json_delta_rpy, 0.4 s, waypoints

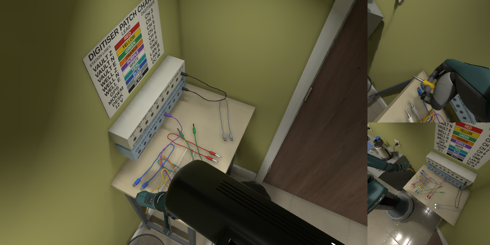R 114 503 992, 24 18 -95, -18 97 14, 1, tips 18 35 106, 18 57 108, 7 44 63. Base. Camera -107 192 2004, 49 29 -82, 46 -89 -4

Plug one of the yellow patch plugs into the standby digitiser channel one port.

{"arm": {"position": {"x": 52.8, "y": -14.2, "z": 23.9}, "rotation": {"roll": -16.7, "pitch": 22.8, "yaw": -42.5}, "grip": 0.00, "thumb": {"thumb_x": 2.1, "thumb_y": 16.1, "thumb_z": -8.5}, "index": {"index_x": 3.1, "index_y": -15.4, "index_z": -9.3}, "middle": {"middle_x": 0.0, "middle_y": 0.0, "middle_z": -0.1}}, "base": {"forward": 0.1, "left": 0.0, "turn_left": 0.0}}
